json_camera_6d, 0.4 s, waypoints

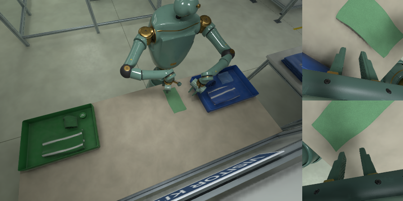R 134 -86 1133, 4 45 89, -14 89 -44, 30. L 335 -64 1129, -28 50 82, -71 -68 18, 30. Base. Camera 1094, 4 -46 -89
{"right": {"position": [0.134, -0.086, 1.133], "rotation": [0.990, 0.104, -0.094, -0.135, 0.887, -0.441], "gripper": 0.030}, "left": {"position": [0.335, -0.064, 1.129], "rotation": [-0.645, 0.531, -0.549, -0.711, -0.681, 0.177], "gripper": 0.030}, "base": [0.000, 0.000, 0.000]}

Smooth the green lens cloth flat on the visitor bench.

{"right": {"position": [0.135, -0.063, 1.124], "rotation": [0.987, -0.147, -0.065, 0.107, 0.902, -0.418], "gripper": 0.030}, "left": {"position": [0.313, -0.077, 1.138], "rotation": [-0.798, 0.357, -0.485, -0.539, -0.784, 0.309], "gripper": 0.030}, "base": [0.000, 0.000, 0.000]}
